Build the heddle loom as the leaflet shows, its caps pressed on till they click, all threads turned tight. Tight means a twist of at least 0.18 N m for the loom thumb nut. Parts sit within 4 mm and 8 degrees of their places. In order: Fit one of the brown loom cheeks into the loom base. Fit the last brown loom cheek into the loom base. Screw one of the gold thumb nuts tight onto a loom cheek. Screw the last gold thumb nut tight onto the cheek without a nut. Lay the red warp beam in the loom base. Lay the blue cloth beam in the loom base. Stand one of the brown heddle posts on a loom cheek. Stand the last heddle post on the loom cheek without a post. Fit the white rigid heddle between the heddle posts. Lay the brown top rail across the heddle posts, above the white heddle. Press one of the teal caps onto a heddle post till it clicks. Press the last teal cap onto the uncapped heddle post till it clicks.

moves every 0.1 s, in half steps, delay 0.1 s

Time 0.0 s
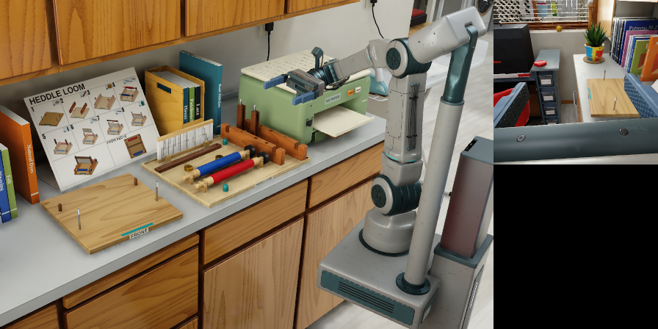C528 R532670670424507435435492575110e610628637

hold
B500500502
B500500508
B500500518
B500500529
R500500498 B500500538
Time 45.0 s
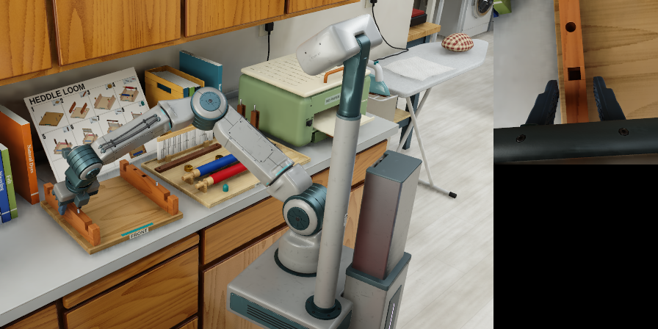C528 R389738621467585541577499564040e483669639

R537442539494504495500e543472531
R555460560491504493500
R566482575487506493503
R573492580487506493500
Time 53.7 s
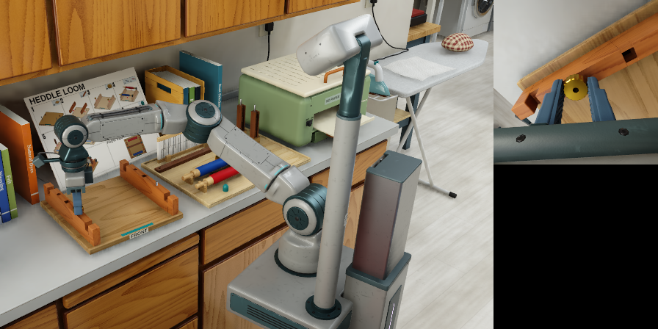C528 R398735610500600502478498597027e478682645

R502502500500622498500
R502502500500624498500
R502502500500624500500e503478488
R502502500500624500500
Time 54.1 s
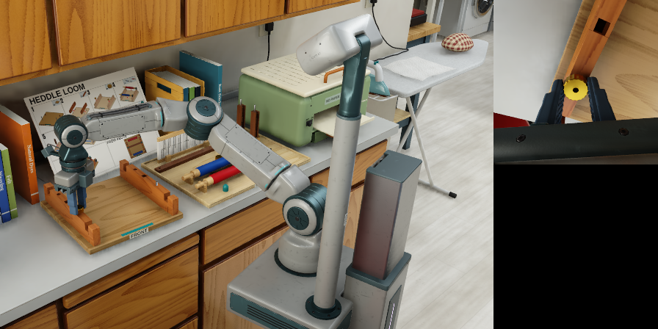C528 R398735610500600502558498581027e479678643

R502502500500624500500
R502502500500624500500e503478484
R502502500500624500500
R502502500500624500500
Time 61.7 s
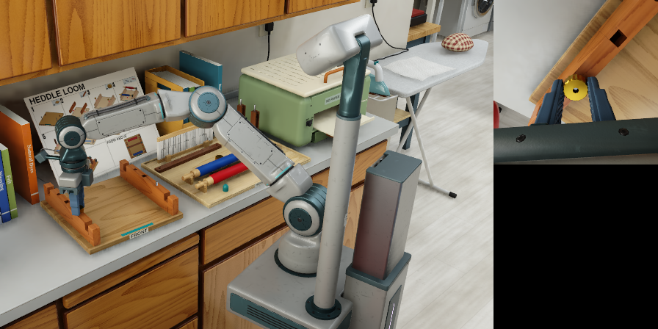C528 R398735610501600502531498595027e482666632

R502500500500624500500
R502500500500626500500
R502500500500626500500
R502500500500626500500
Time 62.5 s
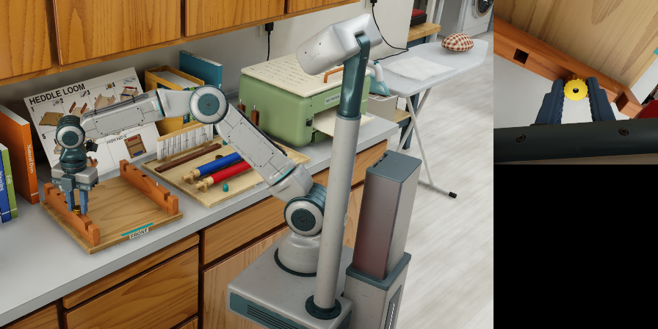C528 R398735610500600501588500452027e483660621

R502500500500626500500
R502500500500626500500e502494478
R502500500500624500500
R502498500500624500500
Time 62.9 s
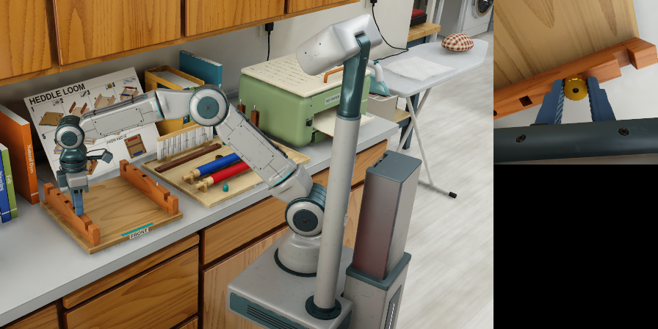C528 R398735610500600501519501402027e483658616

R502498500500624500500
R502498500500624500500
R502498500500626500500
R502498500500626500500
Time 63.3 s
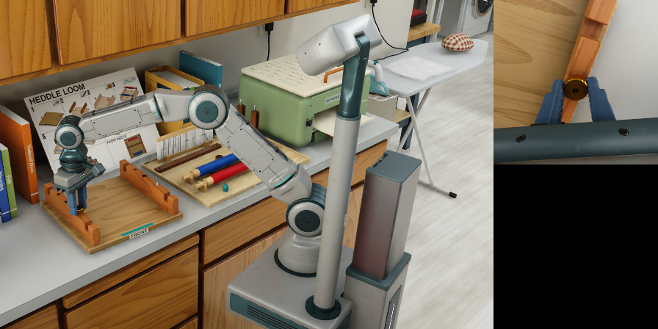C528 R398735610500600501436500423027e484657610

R502498500500624500500
R502498500500624500500
R502498500500624500500
R502498500500624500500
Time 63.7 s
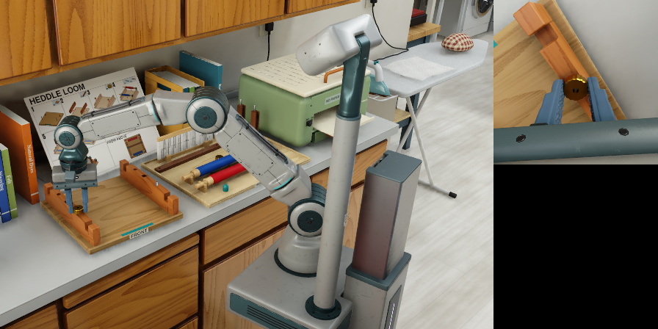C528 R398735610500600501400500500027e483657604

R502498500500624500500
R502498500500626500500
R502498500500626500500
R502498500500624500500
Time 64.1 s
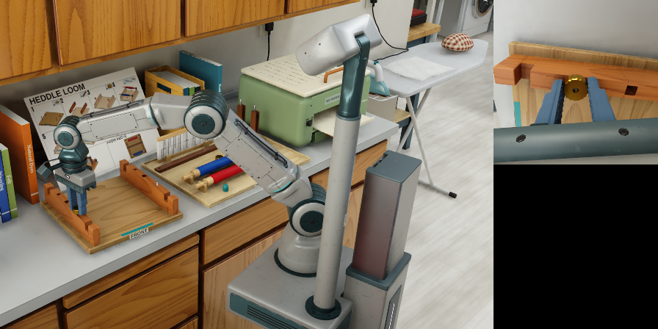C528 R398735610500600501437499578027e483657598

R502498500500624500500
R502498500500612500500
R502498500500570500500
hold
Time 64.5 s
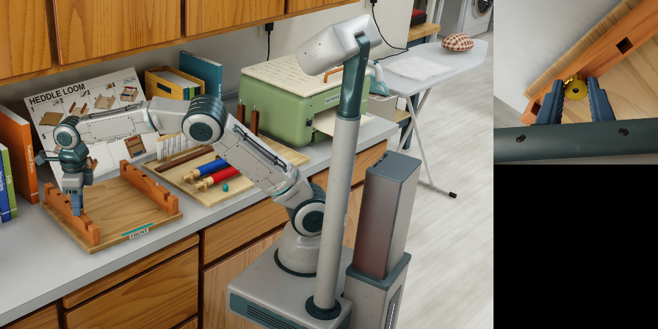C528 R398735610500600501505499600027e482658593

R502498500500504498500
hold
hold
hold
R502498500500500500510
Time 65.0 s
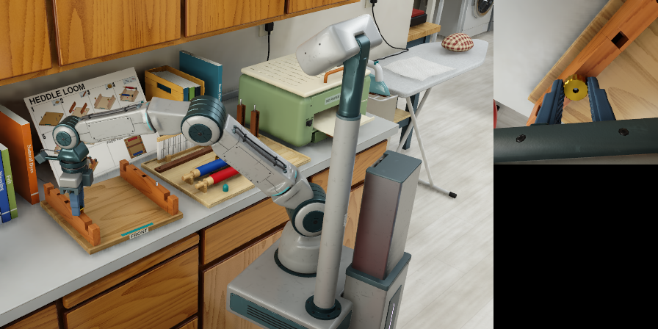C528 R398735610500600501507499600027e482658593

hold
R500498500
R500500500500468500500
R500500500500422500500
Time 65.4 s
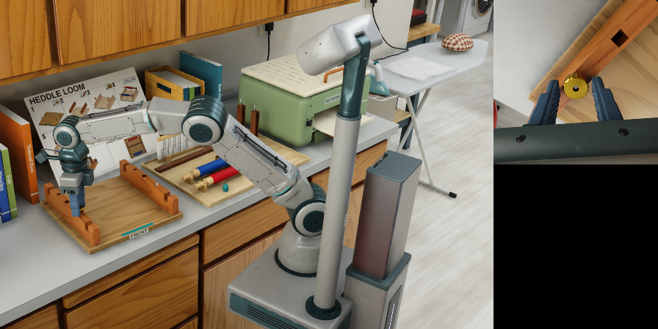C528 R398734610500600501506499600037e482658594

R500500500500388500500
R498498502500378500500
R500498500500376500500
R500498500500376500500e503494534
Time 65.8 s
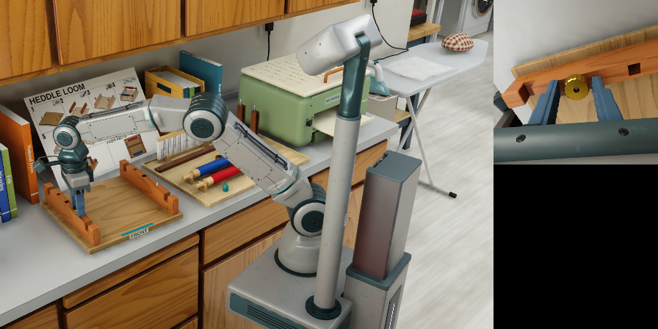C528 R398735610500600501434499575037e483657599

R500500500500376500500
R500500502500378500500
R502502500500378498500
R500500500500376498500
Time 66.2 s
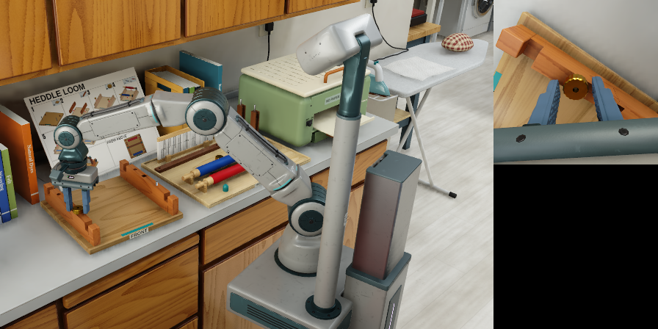C528 R398735610500600502400500497037e483656605

R500500500498376500500
R500500500498378500500
R502500500500378500500
R500500500500376500500
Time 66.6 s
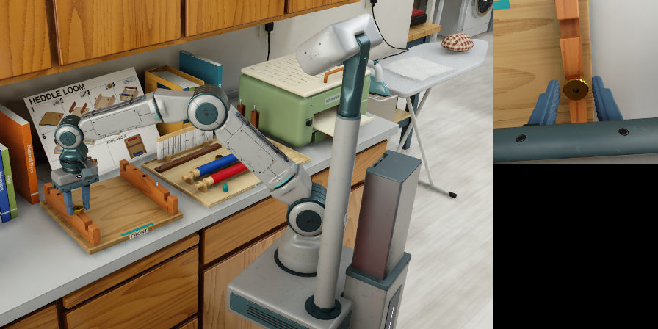C528 R398735610500600501438500421037e484657611

R500500500500376500500
R500498500500376500500
R500500500500376500500
R500500500500378500500
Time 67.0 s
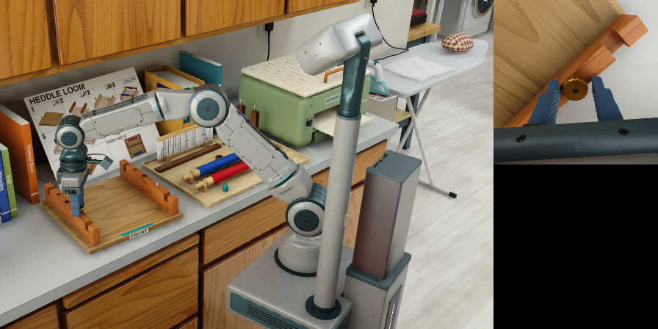C528 R398735610500600501522501402037e483658616

R500500502500378500500
R500500500500376500500
R500500500500376500500
R500500500500376500500
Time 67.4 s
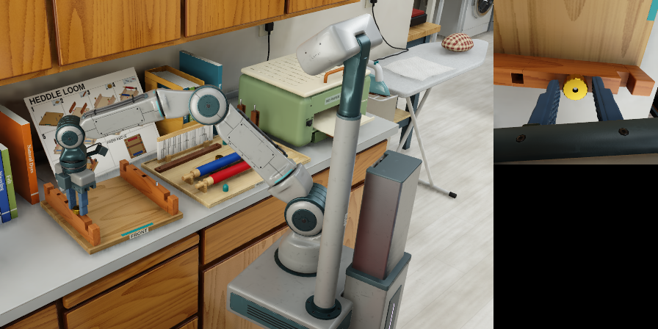C528 R398735610500600501589500455037e483660622

R502500500500378500500
R502500500500378500500e497516532
R500500502500376500500
R500500502500376500500
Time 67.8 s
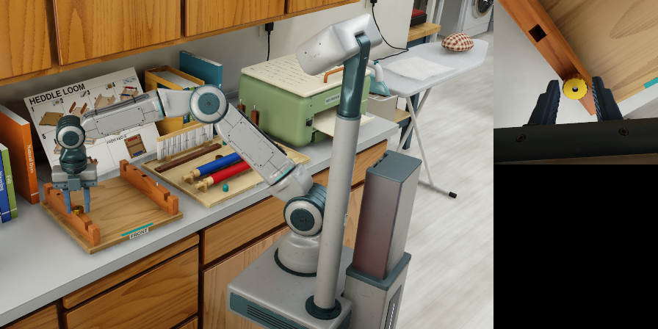C528 R398735609501600501592499540037e482663628

R500500500500376500500
R502500498500376500500
R500500502500378500500
R500500500500378500463
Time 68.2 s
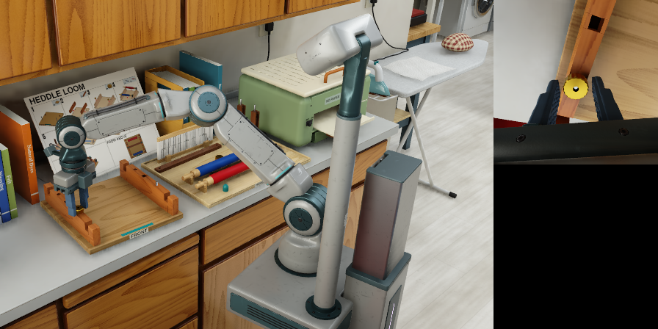C528 R398735610501600502527498596037e482666633

R500500500500408500500
R500500500500454500500
hold
hold
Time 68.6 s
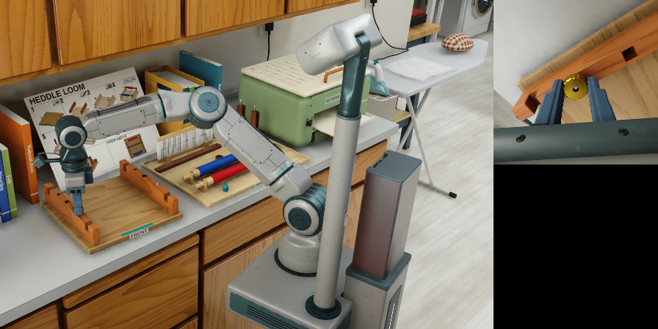C528 R398735610500600502475498597027e481668635

R500502500500532500500
R500502500500578500500
R500500500500612500500
R500500500500622500500e502486482
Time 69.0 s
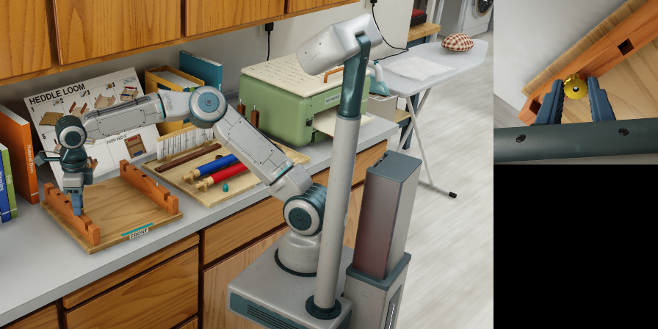C528 R398735610501600502510498599027e482666632

R500500500500624500500
R500500500500624500500
R500500500500624500500
R500500500500622500500
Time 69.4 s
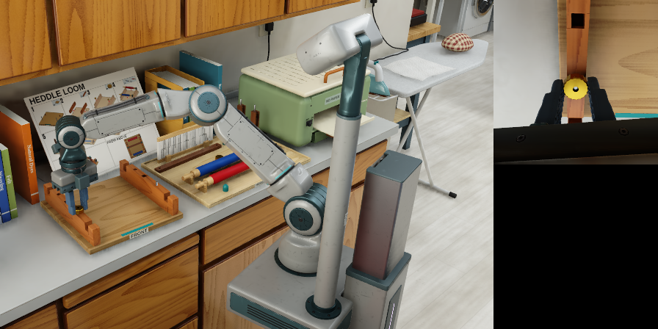C528 R398735610501600501583498555027e482663627

R500500500500622500500
R500500500502624500500
R502500500502624500500
R502500500500624500500
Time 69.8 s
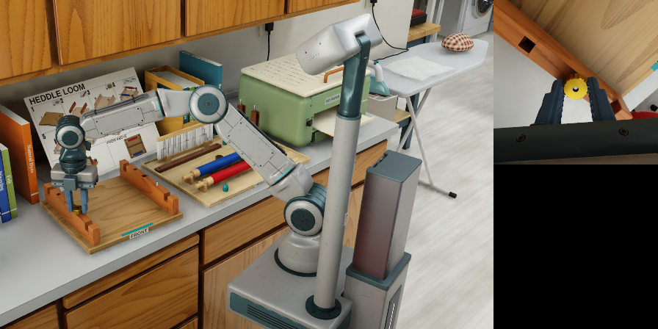C528 R398735610501600501596500471027e483660621

R502500500500622500500
R502500500502622500500
R502500500502624500500
R502500500502624500500
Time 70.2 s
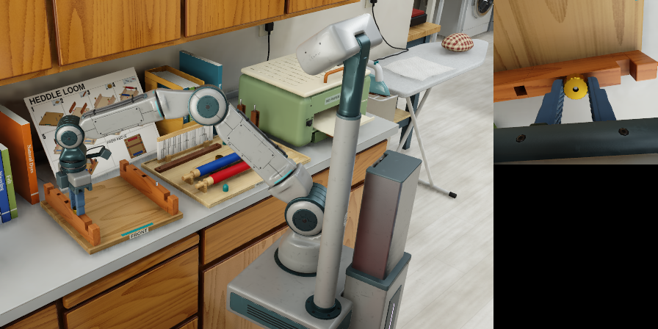C528 R398735610500600501539501408027e483658616

R502500500502624500500
R502500500500624500500
R502500500500622500500e500498478
R502500500500622500500
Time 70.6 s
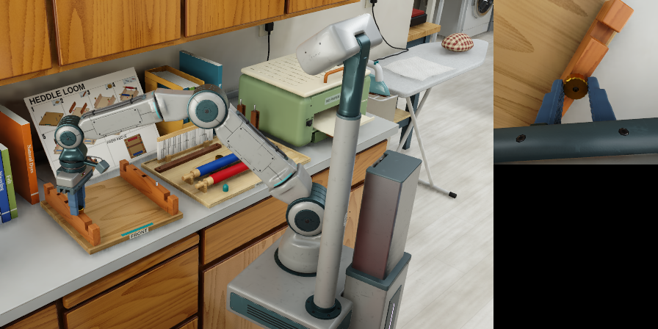C528 R398735610500600501454501411027e483657610

R502500500500624500500
R502500500500624500500
R502500498500624500500
R502500498500622500500
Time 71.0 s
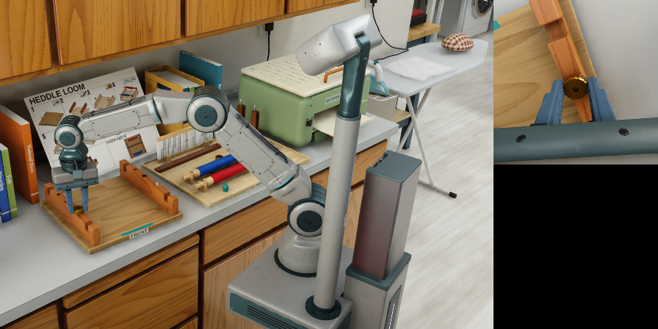C528 R398735610500600501402500479027e483657605

R502500498500622500500
R502498498500624500500
R500498498500624500500
R500498500500624500500
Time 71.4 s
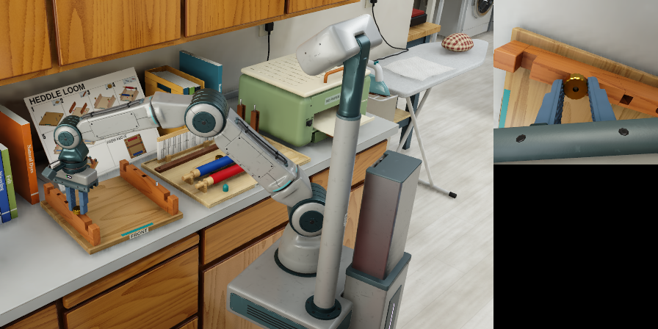C528 R398735610500600501422499562027e483657599

R500498500500622500500
R500498500500622500500
R500498500500592500500
R500498500500546500500
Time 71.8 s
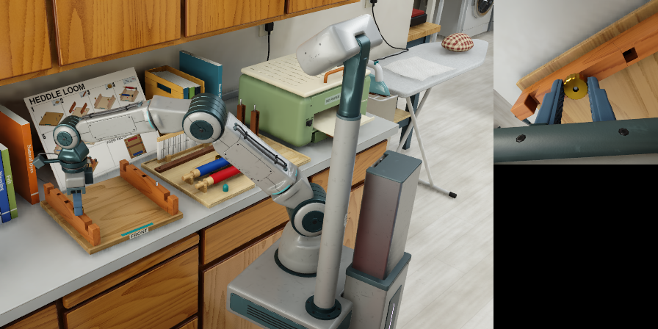C528 R398735610500600501496499600027e482658594

hold
hold
R500498500500500500510
hold
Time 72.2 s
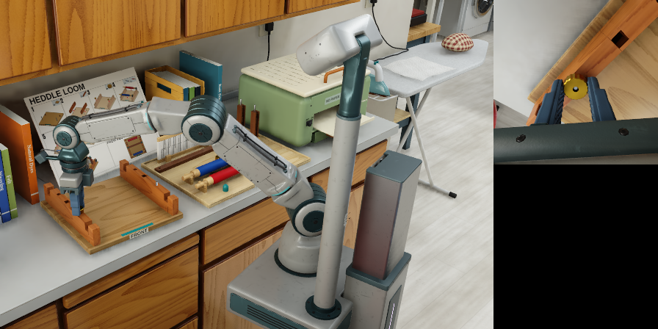C528 R398735610500600501507499600030e482658593

hold
R502502500500470500500
R502502500500422500500
R500500500500388500500
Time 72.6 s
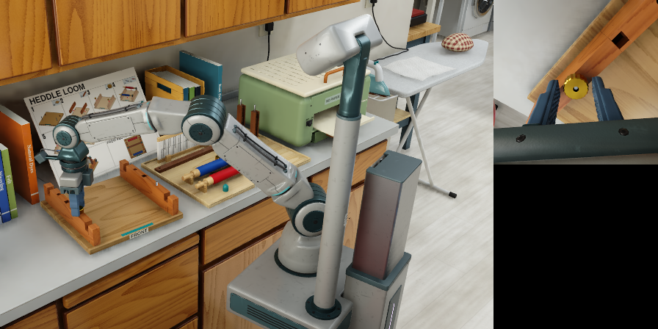C528 R398735609500600501492499600037e483658595

R498498502500378500500
R500498500500376500500
R500500500500376500500
R500500500500376500500
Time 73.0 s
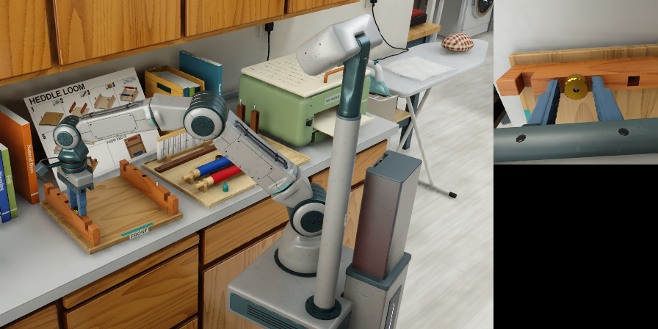C528 R398735609500600501419499559037e483657600

R500500502500378498500
R500500500500378498500
R500500500500376500500e501500536
R500500500498376500500
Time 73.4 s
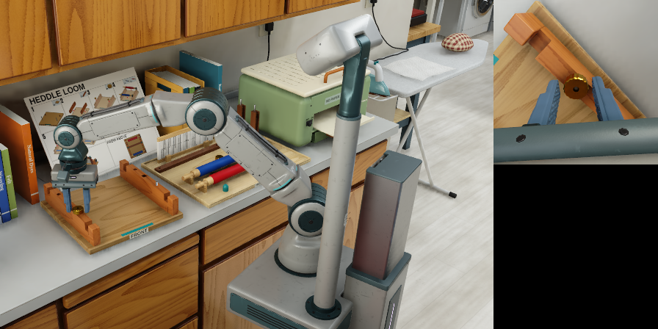C528 R398735610500600501403500475037e483657606

R502500502500378500500
R500500500500378500500
R500500498500376500500
R500500500500376498500
